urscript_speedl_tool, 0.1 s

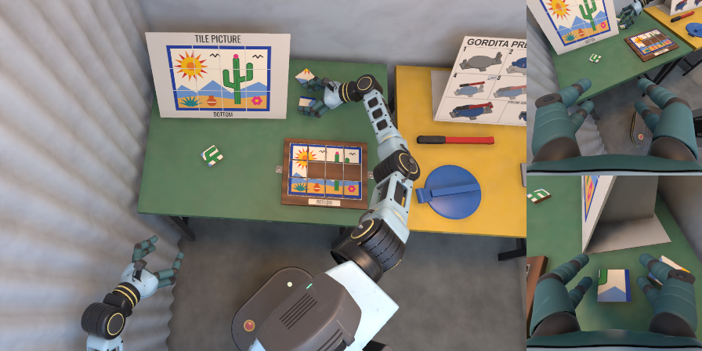R 147 1326 660, -80 59 14, 17 0 99, 66, tips 19 -42 131, 19 41 131, -19 42 131, -19 -41 131. L -239 1103 129, 42 57 70, 86 0 -51, 61, tips 19 39 131, 19 -38 131, -19 -39 131, -19 39 131. Base. Camera 1368, 0 96 29, 100 0 0

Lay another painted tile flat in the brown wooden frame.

speedl(in_tool([-0.023, -0.002, 0.012, 0.00, 0.00, 0.00]), a=5) # right
rq_move(102) # right
set_thumb([0.000, 0.000, 0.000]) # right
set_index([0.000, 0.000, 0.000]) # right
set_middle([0.000, 0.000, 0.000]) # right
set_ring([0.000, 0.000, 0.000]) # right
speedl(in_tool([0.000, 0.000, 0.000, 0.00, 0.00, 0.00]), a=5) # left
rq_move(115) # left
set_thumb([0.000, 0.000, 0.000]) # left
set_index([0.000, 0.000, 0.000]) # left
set_middle([0.000, 0.000, 0.000]) # left
set_ring([0.000, 0.000, 0.000]) # left
set_base([0.000, 0.000, 0.00])
